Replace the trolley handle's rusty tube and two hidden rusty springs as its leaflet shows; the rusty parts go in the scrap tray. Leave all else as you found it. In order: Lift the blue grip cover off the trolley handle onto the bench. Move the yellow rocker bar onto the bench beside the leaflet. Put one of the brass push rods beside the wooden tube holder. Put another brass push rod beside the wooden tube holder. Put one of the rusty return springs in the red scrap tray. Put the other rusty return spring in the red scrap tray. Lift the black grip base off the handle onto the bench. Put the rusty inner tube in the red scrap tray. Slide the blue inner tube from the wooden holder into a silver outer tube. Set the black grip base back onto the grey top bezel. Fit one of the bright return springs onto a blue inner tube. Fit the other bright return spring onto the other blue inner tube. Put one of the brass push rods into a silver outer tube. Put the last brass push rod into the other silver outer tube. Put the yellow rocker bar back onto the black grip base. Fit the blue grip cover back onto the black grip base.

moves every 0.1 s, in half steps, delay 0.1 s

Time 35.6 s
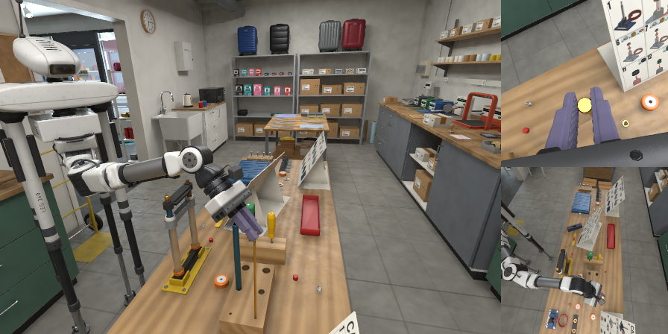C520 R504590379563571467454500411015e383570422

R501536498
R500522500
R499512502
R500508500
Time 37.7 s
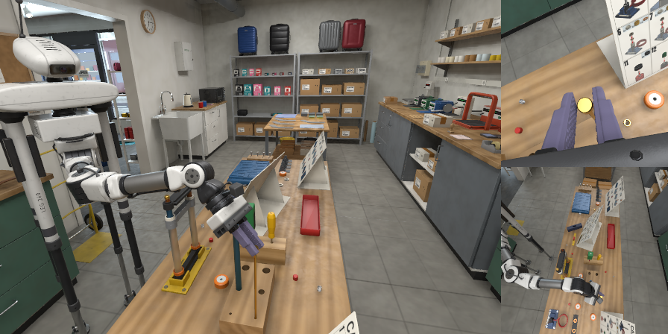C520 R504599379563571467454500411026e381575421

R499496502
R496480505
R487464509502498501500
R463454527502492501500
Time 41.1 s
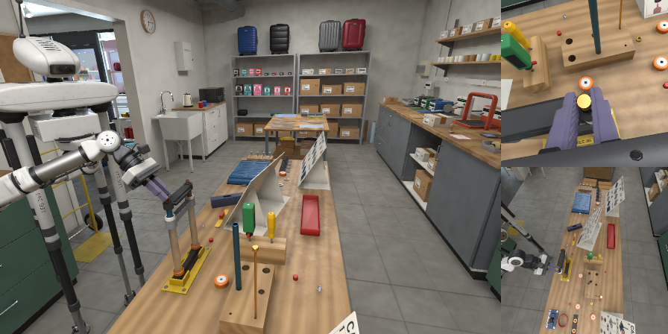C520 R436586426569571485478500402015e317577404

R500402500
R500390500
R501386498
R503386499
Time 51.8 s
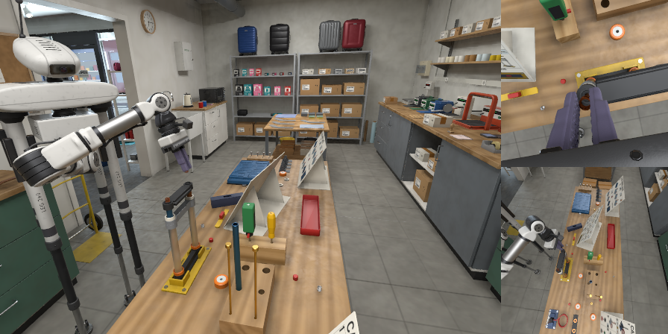C520 R444577461533594493479500402013e358556412

hold
B501501500
B504506501
B507513503
B511519505
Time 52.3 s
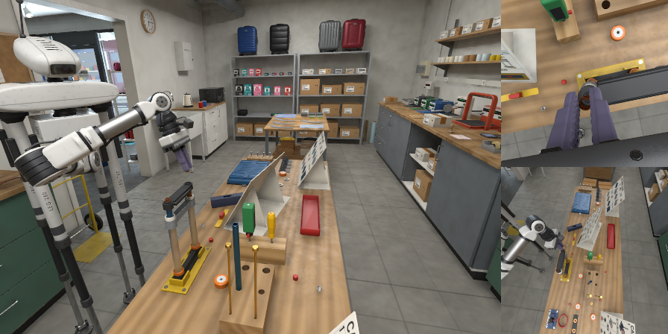C520 R445577461534594493479500402013e359556412

B515525507
B518530508
B520535508
B522538509
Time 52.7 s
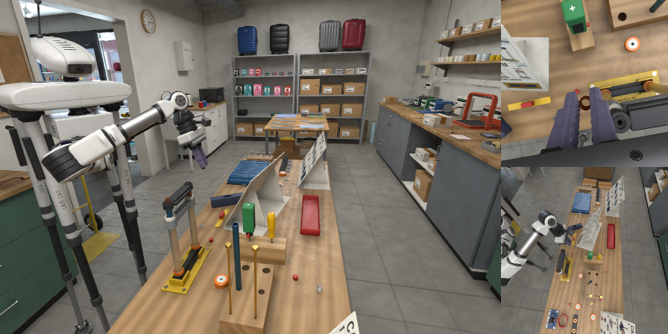C520 R459577469534594493481500402013e373556417

B524540510
B525541510
B524541510
B523540510
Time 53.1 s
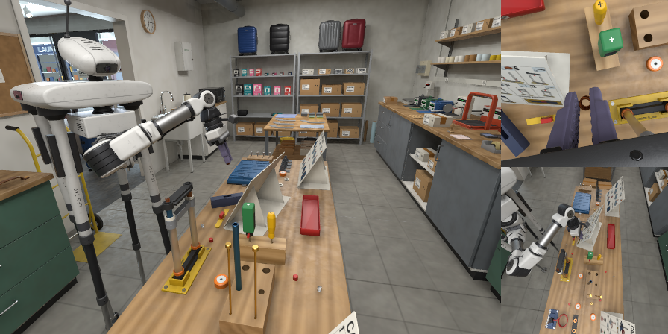C520 R481577480534594494484500401013e395556426

B522538509
B521534508
B518530507
B515525506
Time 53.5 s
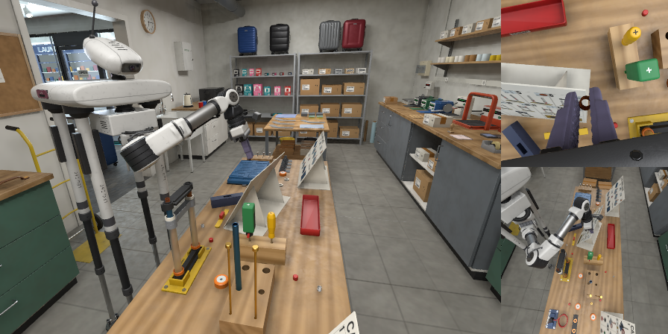C520 R500578491534594495487500401013e417556435

B511520505
B508513504
B504507502
hold
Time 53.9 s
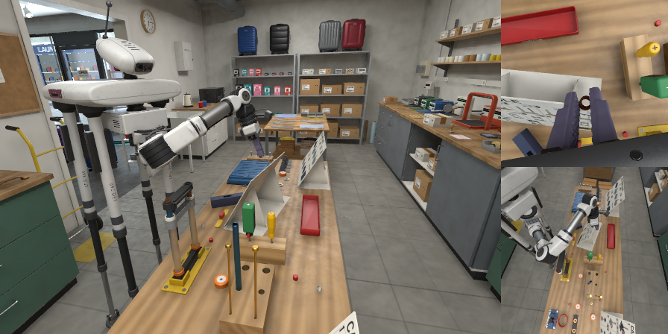C520 R509578496534594496488500401013e428556440

hold
hold
hold
R504502502
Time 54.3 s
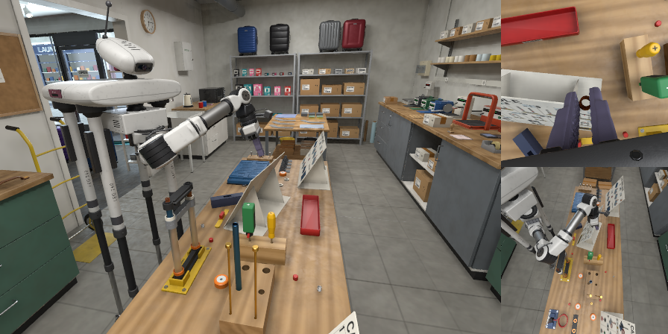C520 R509577496534594496488500401013e428556440

R516512512
R533526524500502500500
R551544537
R564556543500504500500
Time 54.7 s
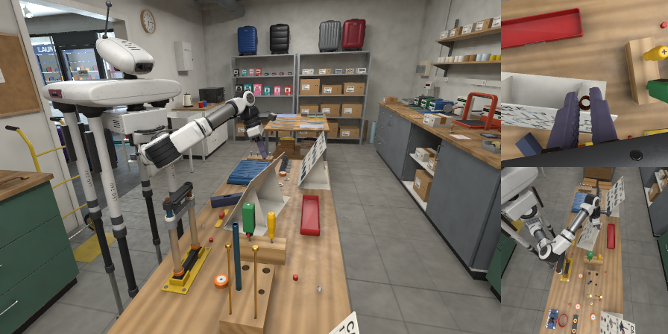C520 R514581500534594496487500401013e432556442

R569562546
R570564544499502497500
R569566541499502497500
R570566539
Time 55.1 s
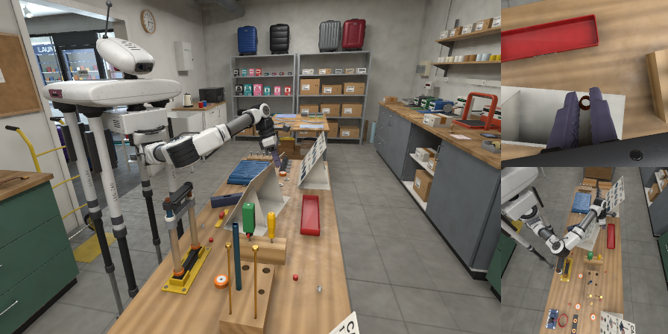C520 R529595509534594495485500401013e445560449

R569568537500502500500
R568570534
R570572530501502498500
R569574528501504498500
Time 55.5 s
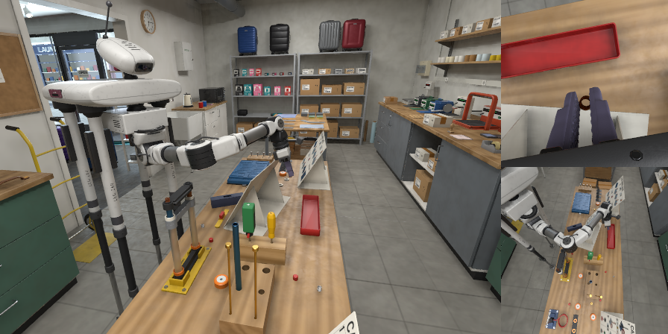C520 R544609517533594494484500401013e457566458

R568576525499504497500
R566576520499504497500
R559570515
R552562511501504498500
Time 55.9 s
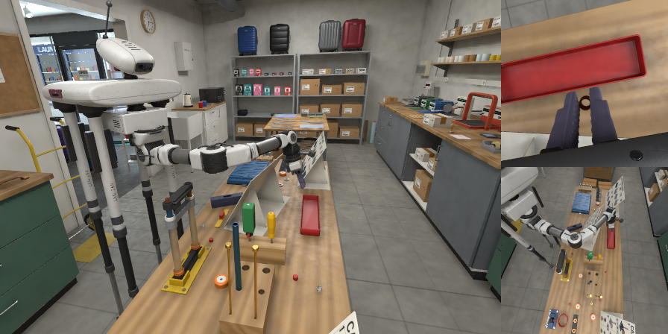C520 R558626522533594493481500402013e466574469

R537546506
R523532502
R512514499
hold
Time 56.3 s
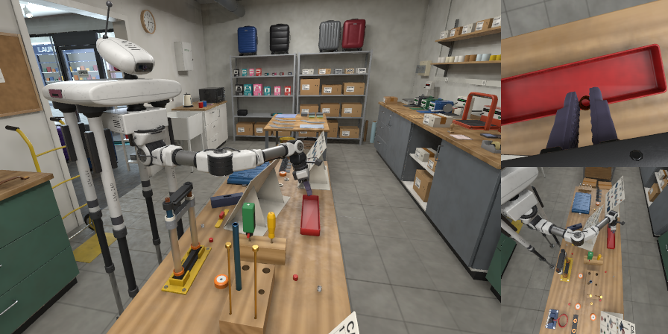C520 R565635523533594493479500402013e471579476

hold
hold
Re502476505
Re500446504
R501500498e501422512
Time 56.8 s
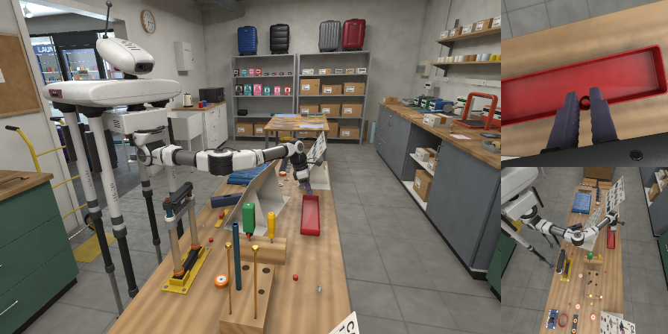C520 R566635523534594493479500402013e471579476

Re500422518
R499500497e502430525
Re499434526
R501498498e499442530
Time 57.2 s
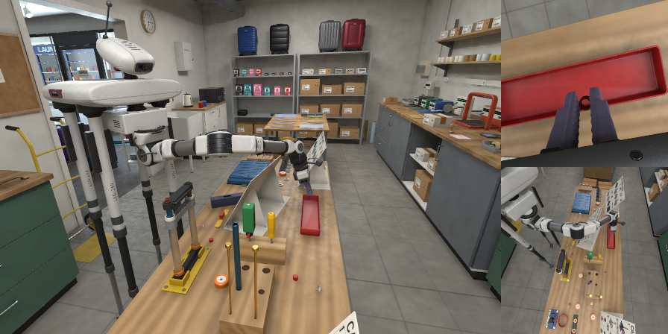C520 R566635523534594493479500402013e471563480

Re499444535
R500498500e499448539
Re497454539
R499498497
